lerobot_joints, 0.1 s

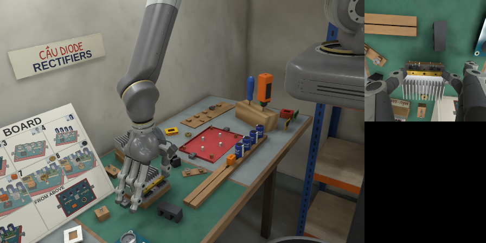R joints -24 58 22 103 -53 33 -20, 447 348 59, 0 -1 -100, 3 100 -1, 83, tips 0 -56 176, 30 102 174, 0 50 178, -30 100 175. Torso joints 911. Base. Camera -41 796 570, 56 -70 -44, -80 -60 -7
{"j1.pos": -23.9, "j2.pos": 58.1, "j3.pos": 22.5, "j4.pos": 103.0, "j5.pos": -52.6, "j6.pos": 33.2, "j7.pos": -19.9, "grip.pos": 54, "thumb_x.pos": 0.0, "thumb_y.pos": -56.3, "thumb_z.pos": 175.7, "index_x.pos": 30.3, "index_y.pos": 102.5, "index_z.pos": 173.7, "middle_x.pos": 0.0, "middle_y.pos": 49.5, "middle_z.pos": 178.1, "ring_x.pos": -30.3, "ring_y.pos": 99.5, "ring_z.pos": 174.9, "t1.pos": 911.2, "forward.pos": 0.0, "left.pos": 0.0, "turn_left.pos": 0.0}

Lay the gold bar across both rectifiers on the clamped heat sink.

{"j1.pos": -24.1, "j2.pos": 58.4, "j3.pos": 22.3, "j4.pos": 103.0, "j5.pos": -52.7, "j6.pos": 32.9, "j7.pos": -19.6, "grip.pos": 45, "thumb_x.pos": 0.0, "thumb_y.pos": -45.7, "thumb_z.pos": 175.0, "index_x.pos": 30.3, "index_y.pos": 107.4, "index_z.pos": 170.3, "middle_x.pos": 0.0, "middle_y.pos": 33.3, "middle_z.pos": 176.1, "ring_x.pos": -30.3, "ring_y.pos": 99.4, "ring_z.pos": 174.9, "t1.pos": 911.2, "forward.pos": 0.0, "left.pos": 0.0, "turn_left.pos": 0.0}
